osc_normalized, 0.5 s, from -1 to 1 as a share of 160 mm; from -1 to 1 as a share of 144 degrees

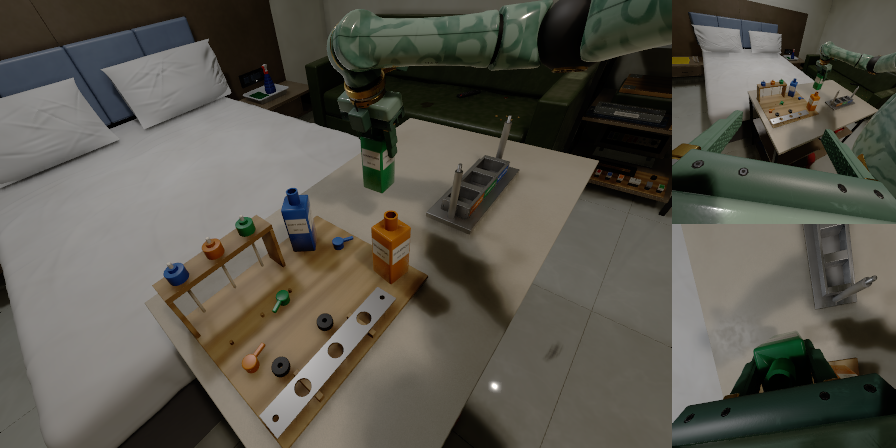R 230 -677 195, -19 -19 -96, -68 73 -1, 52. L 395 108 425, 14 -93 -35, -99 -13 -6, 110. Base. Camera 350 -117 509, -1 -74 -67, -99 12 -12

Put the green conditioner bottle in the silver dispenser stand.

[-0.631, -0.356, 0.020, 0.001, 0.001, -0.013, 0.17, 0.000, 0.000, 0.000, 0.000, 0.000, 0.000, -1.00, 0.000, 0.000, 0.000]
